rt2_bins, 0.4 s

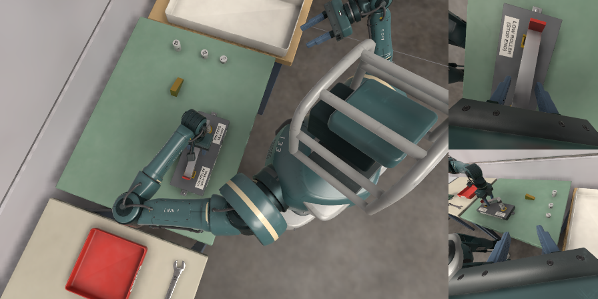R 339 -297 292, 39 74 -55, 89 -46 1, 54. L 328 200 87, -9 15 -98, 86 50 0, 50. Base. Camera 87 266 1027, 18 -15 -97, -64 -76 0

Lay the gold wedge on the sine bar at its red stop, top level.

0 128 128 128 128 128 128 130 128 128 140 128 128 128 139 128 128 128
